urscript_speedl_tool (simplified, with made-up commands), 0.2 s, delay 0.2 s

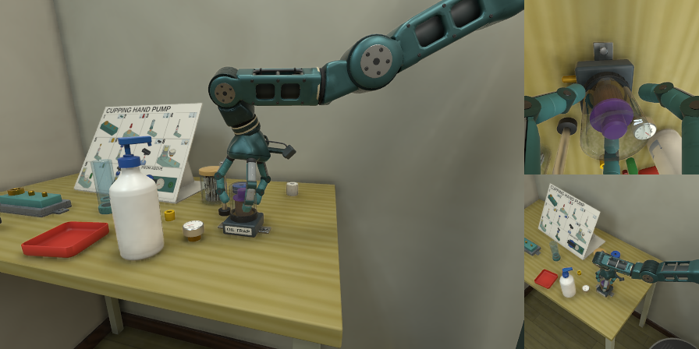R -47 190 518, -13 98 -12, -70 -18 -69, 68, tips 0 -42 153, 37 21 152, -37 21 152. Base. Camera 261, 0 24 97, 100 2 0

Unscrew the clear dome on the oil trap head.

speedl(in_tool([0.000, 0.000, 0.000, 0.00, 0.01, -0.07]), a=5)
rq_move(180)
set_thumb([0.000, 0.016, 0.000])
set_index([-0.015, -0.009, 0.000])
set_middle([0.015, -0.009, 0.000])
set_base([0.000, 0.000, 0.00])
